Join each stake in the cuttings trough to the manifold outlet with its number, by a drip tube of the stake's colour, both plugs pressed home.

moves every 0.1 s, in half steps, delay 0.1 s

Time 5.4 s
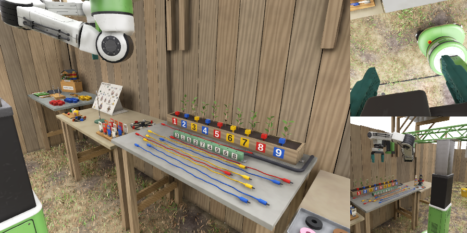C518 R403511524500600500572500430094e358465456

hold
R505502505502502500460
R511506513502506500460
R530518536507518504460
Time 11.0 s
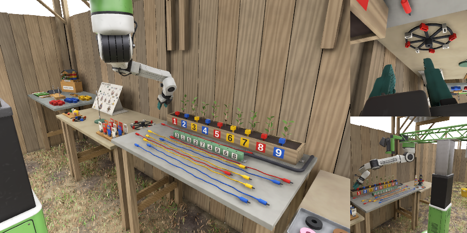C518 R473600614472575560417513446044e428517536

R507534506514518528500
R503540503511514523500
R502542500508510516500
R500542498504506509500
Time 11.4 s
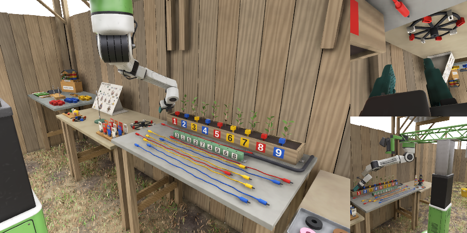C518 R475608615468563570410502457044e436521537

R499542498
R500540500e524522495
R500536500500500500500
R500522498
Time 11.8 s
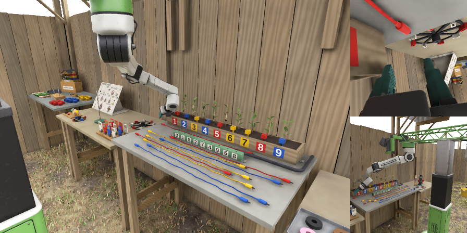C518 R475617615467562572409499459044e442528535

R499512498
hold
hold
hold
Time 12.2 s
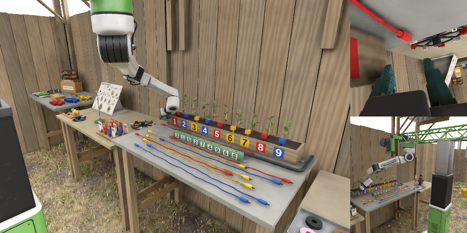C518 R475619615467562572409500459044e442529534

hold
hold
hold
R498498500
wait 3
R500502502500500500484
R500508502
R499518504
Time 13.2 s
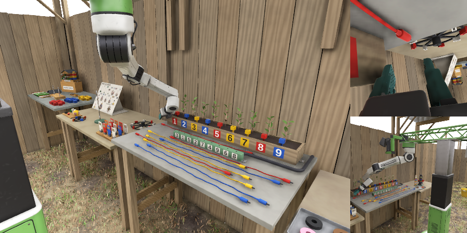C518 R474619615467562572409499459044e443530534

R499526506
R499532506
R499536504
R499534504
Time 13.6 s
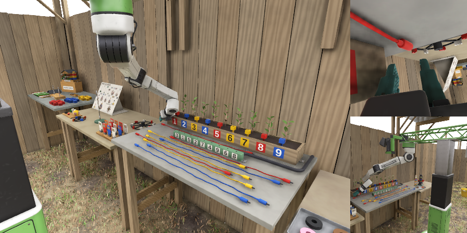C518 R474624616467562572409499459029e445533533

R500530500
R500520500
R502512500
R500504500
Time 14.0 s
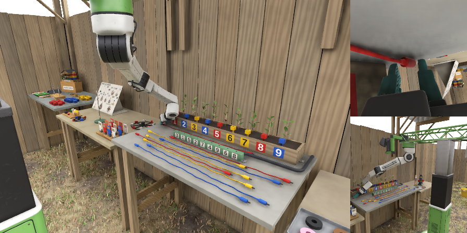C518 R474631617467562571409499459028e450538531

hold
R498500500500500498472
hold
hold
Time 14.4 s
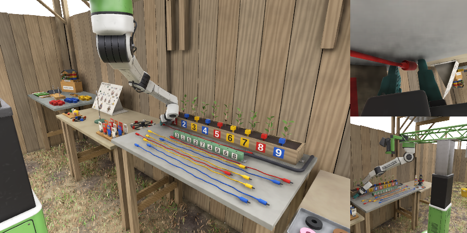C518 R474631617467562572409500459028e450538530

hold
hold
hold
hold
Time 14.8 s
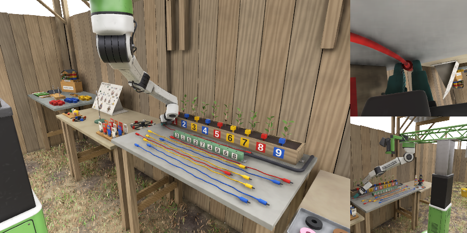C518 R474631617468562572409500459013e450538530

hold
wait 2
R500480500
R500452500
R500402500
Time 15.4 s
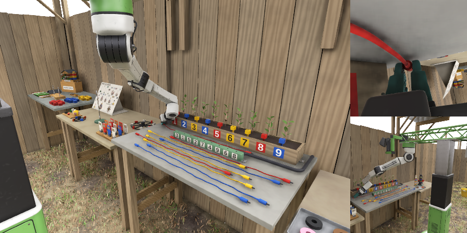C518 R474627617468562572409501459012e447535532

R500362500e434404534
R500336500e437388530
R503336497e451390523
R505356495500498500500e453422509
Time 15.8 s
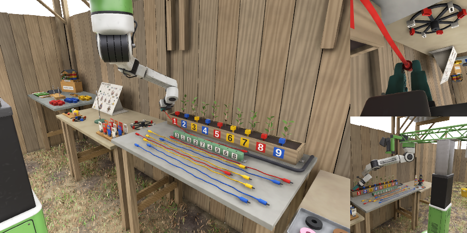C518 R474596616468562572409501459012e433514538

R508386494501496496500e457462500
R508432492503494488500e463500493
R509470490505490481500e469518491
R511494488505484468500
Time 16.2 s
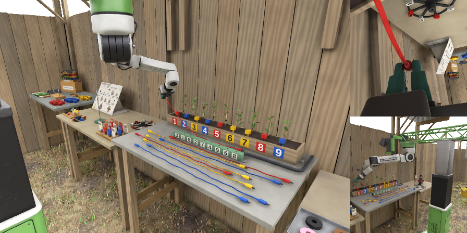C518 R476580615469563571410506456012e427509538

R513502487506480456500
R512502484507474446500
R512502482506470440500
R512504482503466435500
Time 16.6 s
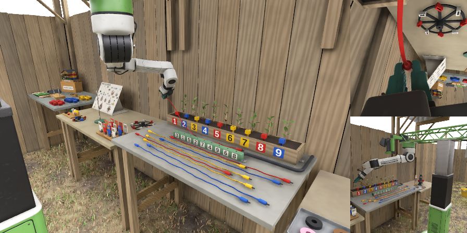C518 R479580611482569570430541441012e418518534

R512504484502462433500
R514504483498460432500
R514504483495460433500
R514504483493460435500
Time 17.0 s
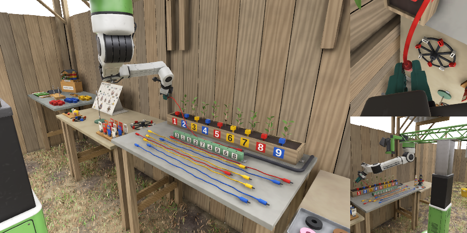C518 R481581608496575566470562428012e412527529

R514504483489458436500e486556466
R517504481484458437500e491552467
R516504483482458436500e498554467
R518504486479456440500
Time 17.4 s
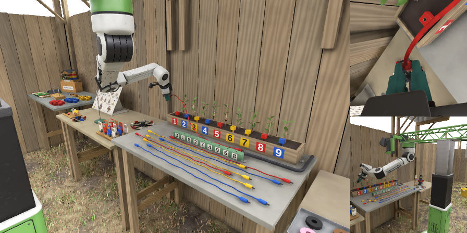C518 R484582604513579560523557421012e409539522

R520504492477456441500
R528508503476460447500
R534512514476464453500
R536524523480470462500
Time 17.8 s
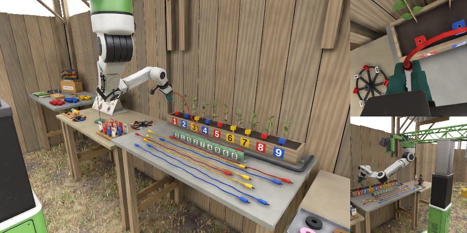C518 R489583604529580553564525428012e412549516

R535536527485476470500
R534542529489484479500
R532544530493490488500
R526542527495496495500
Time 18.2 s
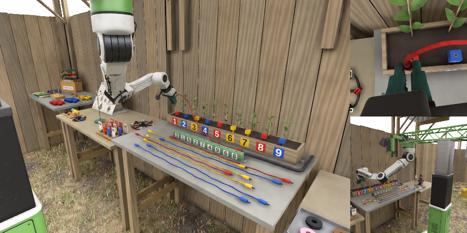C518 R497591610536580548578502437012e421553517

R518538519499498498500
R508526510e511498505
R503514503
hold
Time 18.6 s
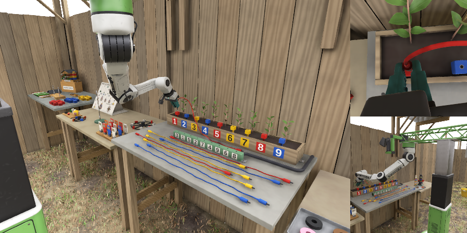C518 R500598613537580548579500439012e427552520

hold
R500500500
hold
hold
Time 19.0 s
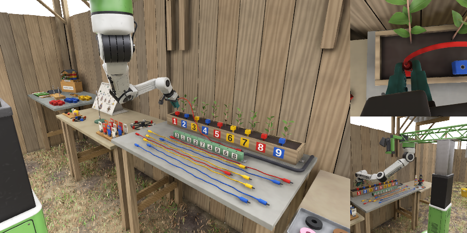C518 R500599613537580548579500439012e427552520

R500502498
R499506498
R499510498502500499500
R499512498
R499514498
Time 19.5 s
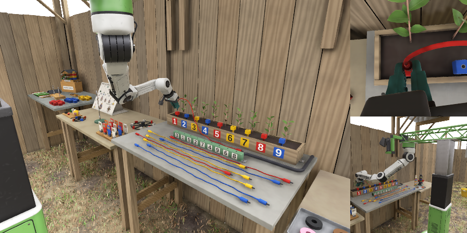C518 R500600613537579548579500439012e427553519

R498516500
R498516500
R499516498
R499522498498500501500
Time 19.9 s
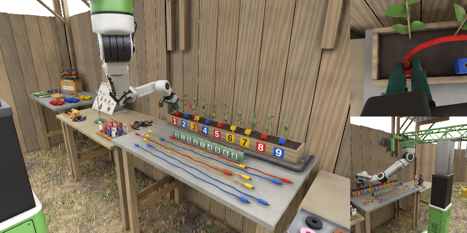C518 R500603613538578549579500439012e428555518

R499526498
hold
hold
hold
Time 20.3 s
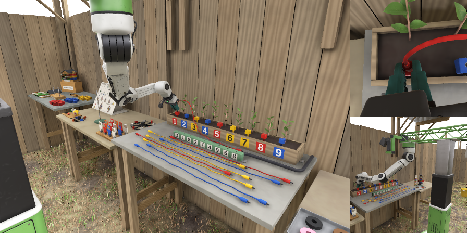C518 R500603613539578550579500438012e428555517

R499524498
R499528498
R501534496495500505500
R501542496
R499544496
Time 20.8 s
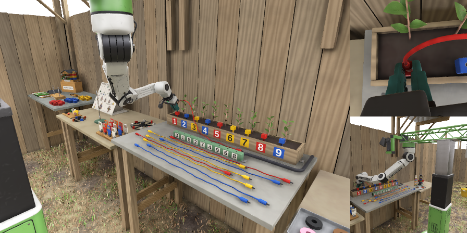C518 R500604613539577550579500438012e428556517

R495544497
R497544495
R499540494
R499540494
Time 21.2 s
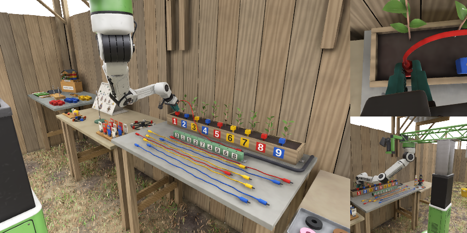C518 R500605613540577550579500438013e428556516

R497536495
R497518495
R499502498493500504500
R499498498
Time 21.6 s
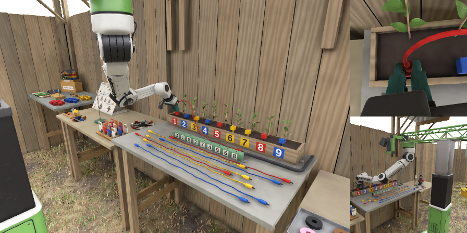C518 R500605613539578550579500438012e428556517

hold
hold
R499498498500498502512
hold
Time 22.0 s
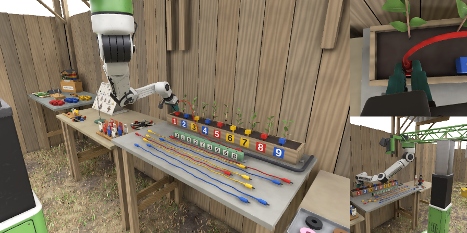C518 R500605613538579548579500438012e429555517

hold
hold
hold
R500498500
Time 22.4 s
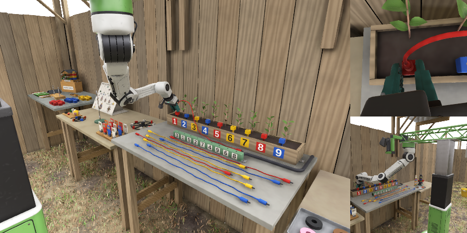C518 R500605613537579549579500439024e428555517

hold
R497494495
R491486486
R477468468e460508480
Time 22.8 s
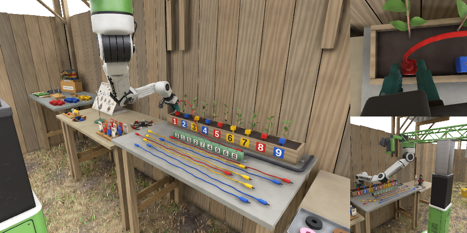C518 R500604612537579549579500439024e428555517

R464452454
R456442444
R457440438498500500520
R466440436497498497500
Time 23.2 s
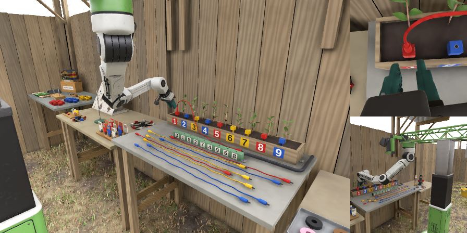C518 R493595604537579549579500439024e418558511

R481446432492496492500
R515460428481488485500e490512481
R554476420468478478500e518516494
R596488406454468468500e549524499
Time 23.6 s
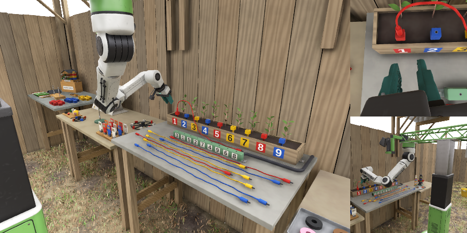C518 R489584590540580546582492443031e412562505

R622494391443460464500e570528498
R639496381435454464500e584526501
R647494377428450466500e590524501
R647494375424450472500e595520500
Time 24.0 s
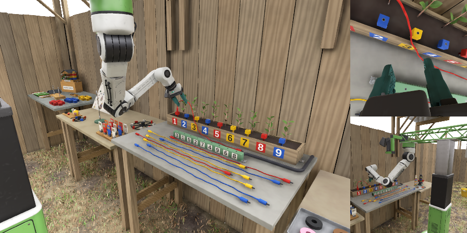C518 R513582568549583526587455478044e425567504

R647494377421450477500e595514498
R647494377420450483500e595508498
R646494379418452489500e596504494
R641496382419454495500e595500492
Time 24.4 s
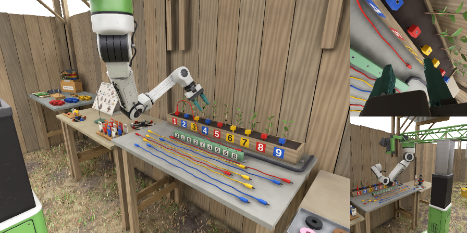C518 R544581541559581499575446538044e445570505

R634500386422456500500e590498486
R616520400432462502500e573500478
R594544417443470505500
R564572445460480505500
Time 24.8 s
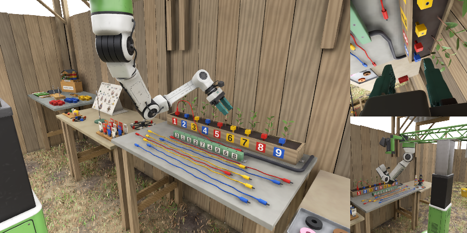C518 R574584515563572472554485583044e467570500

R538592468475488502500
R517600488
R505602497498498500500
R500594502
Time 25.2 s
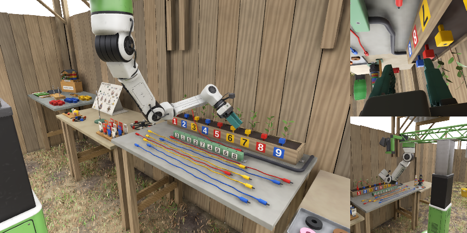C518 R582600508564568465548500588044e470572495

R498584501
R500558502
R500532502500498500500
R500512502
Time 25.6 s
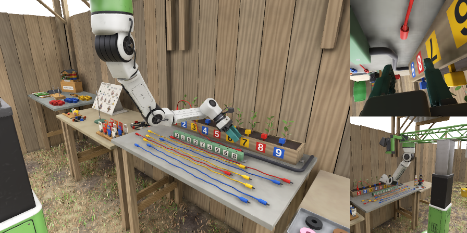C518 R582617508564568465548500588044e471574491

hold
hold
hold
R500502498500500500481
R505508497
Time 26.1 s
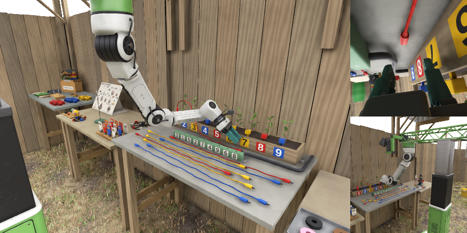C518 R582619509564568465547500588044e471574491

R507520496
R509530496
R509536496500502498500
R509538496
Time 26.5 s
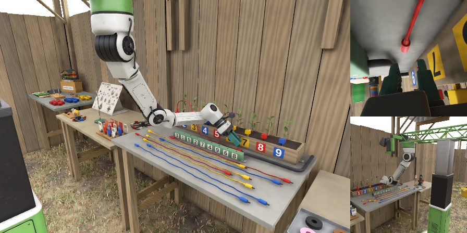C518 R584625508564568465548500588025e473574491

R507538497
R502534499
R500524500
R500514502
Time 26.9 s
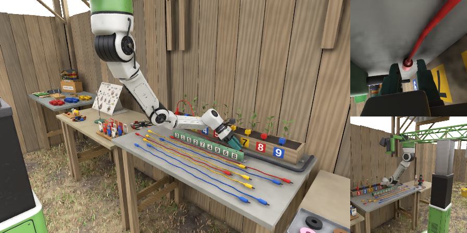C518 R585632507564568464548500587025e475573490

hold
R500508500501500502474
hold
hold
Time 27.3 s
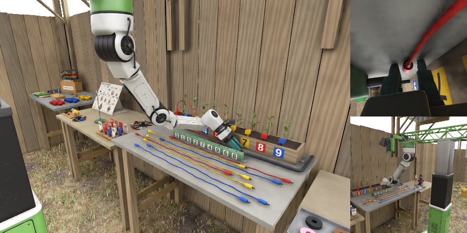C518 R585632507564568464549500587026e476573490

hold
hold
hold
hold
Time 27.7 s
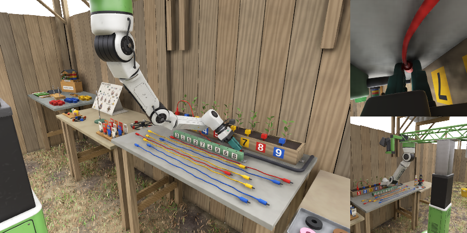C518 R584632507564568464549500587013e476573490

hold
hold
hold
R500508500502498500513
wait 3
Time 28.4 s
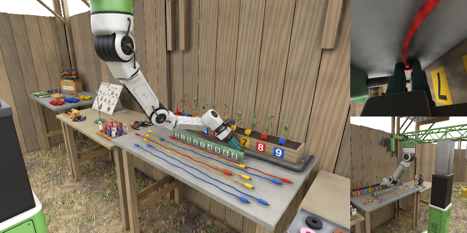C518 R584632507565568465548500588013e476573490

hold
R497508493
R496506493
R496502493
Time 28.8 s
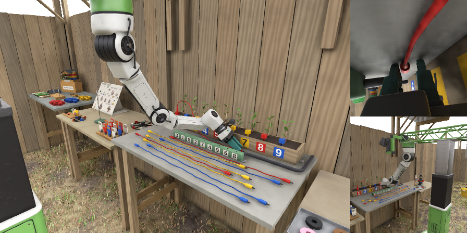C518 R585632508565568466547499588025e476573490

R496494493e492500506
R495482497
R493470503500500500518
R493466503
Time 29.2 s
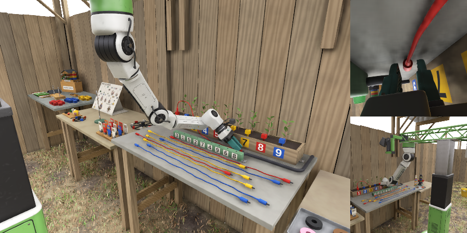C518 R584630508565568466548499588026e474573491

R493466503
R493466503500500502500
R495474503
R497482503
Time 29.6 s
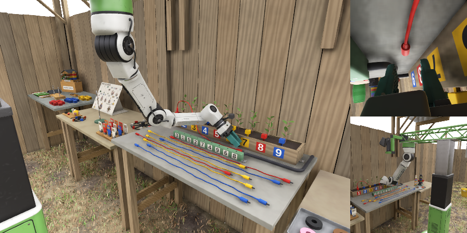C518 R583623508564568466548500588040e472574491

R498492500
hold
hold
hold
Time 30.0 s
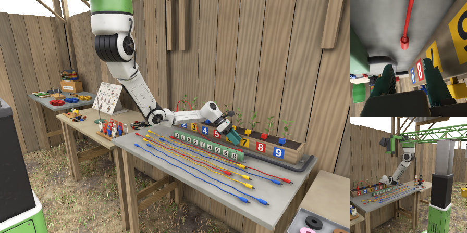C518 R582621509564569465548500588044e471574492

hold
R502502499500498500482
R504506499
R507516497500494500500
R509522496500492498500
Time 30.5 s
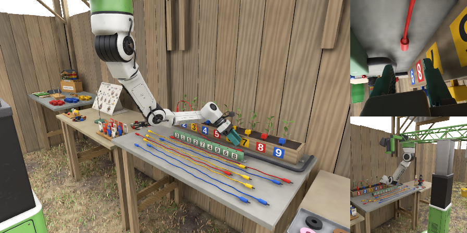C518 R583622508564569466546500589041e471574492

R508528494500492498500
R507530496500492500500
R505528497
R502526499
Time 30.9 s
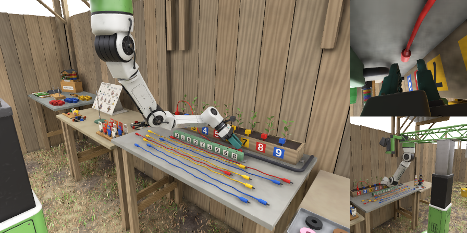C518 R585628507567568470541500591026e472575489

R500518500
R500510500
hold
hold
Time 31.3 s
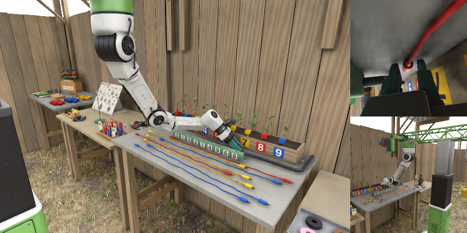C518 R585631507567568470541500591026e473575489

R500500500500500500475
hold
hold
hold
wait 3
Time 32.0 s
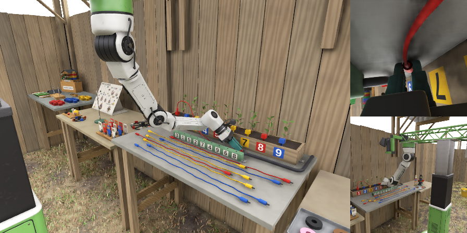C518 R585632507567568470541500591013e473575489

hold
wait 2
R500482500
R500458500
R500422500
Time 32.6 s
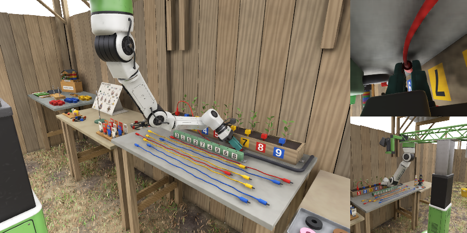C518 R585629507567568470541500591012e473575489

R498392501e482498516
R492374506e484492525
R485378513e487488528
R475406521502502499500
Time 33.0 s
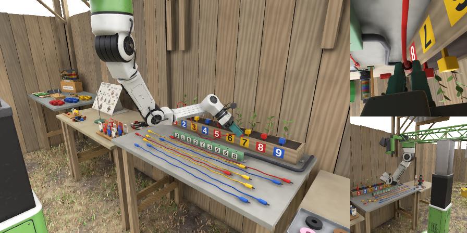C518 R584606508567568471541499591012e470575492

R464442529507504497500
R450474535513508497500
R436492542523512497500
R425500546536518494500
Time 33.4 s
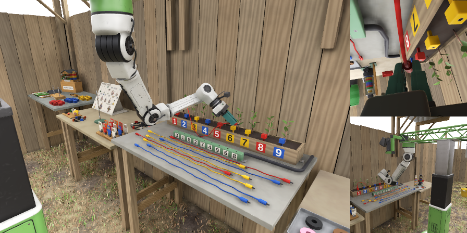C518 R573596516567570474545489589012e463575494

R419502546548524495500
R414504543559530495500e442520476
R412504543566534497500
R410504542569538502500
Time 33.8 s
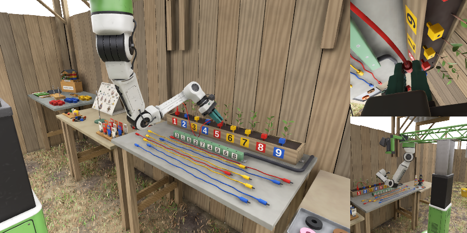C518 R555596526566574491560454566012e451580488

R410506542570540506500
R409506544571540511500
R409506546571540515500e467520449
R409504546570542519500e474518446
